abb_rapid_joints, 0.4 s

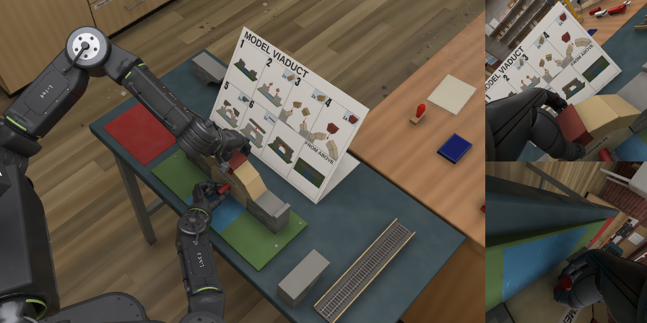R joints 81 20 -108 102 1 -25 -13, 538 116 53, 91 34 -23, -40 85 -34, 13, tips 13 26 105, 20 52 106, 5 53 106, -8 34 51, -18 33 46. L joints 119 28 -123 101 73 -71 100, 581 136 145, 0 1 -100, -91 -42 -1, 54, tips 12 -6 105, 20 -72 105, 6 -73 105, -8 -34 56, -18 -33 50. Torso joints 636. Base. Camera 359 -555 1177, 19 54 -82, 94 -34 -1
T_ROB_R: MoveAbsJ [81.0,20.3,-108.1,101.6,1.3,-25.4,-13.2], vmax, fine, tool0;
T_ROB_R: g_MoveTo 13.1;
T_ROB_R: Set_thumb [12.9,26.5,105.0];
T_ROB_R: Set_index [19.8,51.8,105.6];
T_ROB_R: Set_middle [4.8,52.6,105.9];
T_ROB_R: Set_ring [-8.2,33.6,50.9];
T_ROB_R: Set_little [-17.8,32.8,45.8];
T_ROB_L: MoveAbsJ [118.6,27.8,-123.1,100.5,72.8,-71.1,99.8], vmax, fine, tool0;
T_ROB_L: g_MoveTo 54.3;
T_ROB_L: Set_thumb [12.5,-5.6,104.7];
T_ROB_L: Set_index [20.2,-72.4,105.2];
T_ROB_L: Set_middle [5.5,-72.5,105.4];
T_ROB_L: Set_ring [-8.5,-33.5,55.5];
T_ROB_L: Set_little [-18.2,-32.5,49.8];
Set_torso [636.1];
Set_base [0.0,0.0,0.0];

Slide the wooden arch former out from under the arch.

T_ROB_R: MoveAbsJ [80.8,21.3,-108.0,103.7,0.9,-26.6,-13.3], vmax, fine, tool0;
T_ROB_R: g_MoveTo 0.0;
T_ROB_R: Set_thumb [14.1,42.1,99.1];
T_ROB_R: Set_index [18.4,44.6,102.6];
T_ROB_R: Set_middle [4.8,43.9,102.0];
T_ROB_R: Set_ring [-8.2,34.9,48.0];
T_ROB_R: Set_little [-17.8,34.2,44.3];
T_ROB_L: MoveAbsJ [118.6,27.8,-123.1,100.6,72.8,-71.1,99.9], vmax, fine, tool0;
T_ROB_L: g_MoveTo 54.1;
T_ROB_L: Set_thumb [12.3,-5.6,104.7];
T_ROB_L: Set_index [20.2,-72.6,105.2];
T_ROB_L: Set_middle [5.5,-72.4,105.4];
T_ROB_L: Set_little [-17.9,-32.4,49.8];
Set_base [-0.1,0.1,0.0];
